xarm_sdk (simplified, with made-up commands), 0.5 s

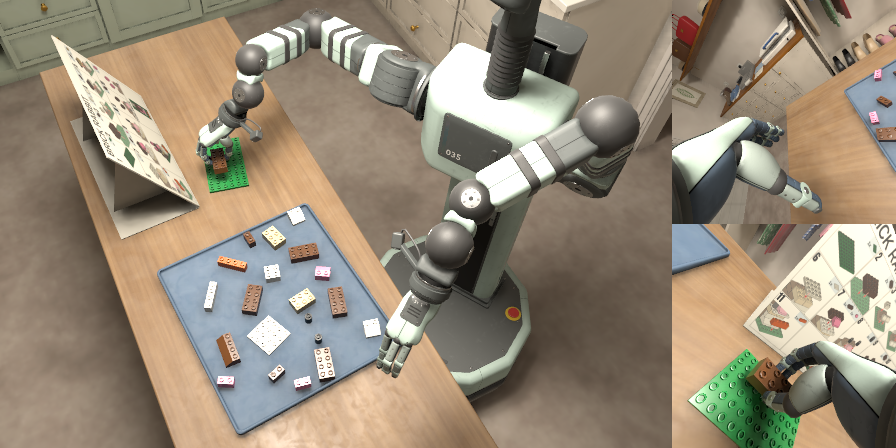R 305 -551 58, -1 2 -100, 74 -67 -2, 26, tips 13 20 104, 19 58 105, 5 59 105, -8 36 47. L 569 91 273, 0 0 -100, -100 0 0, 81, tips 13 10 103, 18 -89 104, 3 -89 105, -11 -90 102. Base. Camera 1022 268 1280, -48 -32 -82, -56 83 0
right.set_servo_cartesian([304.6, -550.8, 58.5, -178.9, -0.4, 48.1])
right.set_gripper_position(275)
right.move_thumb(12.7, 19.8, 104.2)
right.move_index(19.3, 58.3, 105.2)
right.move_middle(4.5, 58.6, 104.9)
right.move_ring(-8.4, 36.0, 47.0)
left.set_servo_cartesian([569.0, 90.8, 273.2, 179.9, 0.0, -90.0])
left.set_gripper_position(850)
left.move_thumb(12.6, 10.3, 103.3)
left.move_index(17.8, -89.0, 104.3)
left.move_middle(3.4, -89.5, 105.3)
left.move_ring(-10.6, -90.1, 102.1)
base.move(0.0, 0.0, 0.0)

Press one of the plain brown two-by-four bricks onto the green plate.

right.set_servo_cartesian([301.0, -555.4, 46.9, -179.2, 0.2, 47.7])
right.set_gripper_position(121)
right.move_thumb(14.8, 42.5, 96.3)
right.move_index(18.8, 45.6, 101.9)
right.move_middle(5.1, 49.1, 101.0)
right.move_ring(-8.4, 36.1, 47.0)
left.set_servo_cartesian([570.5, 91.3, 272.1, 179.9, 0.0, -89.9])
base.move(0.0, -0.1, 0.0)
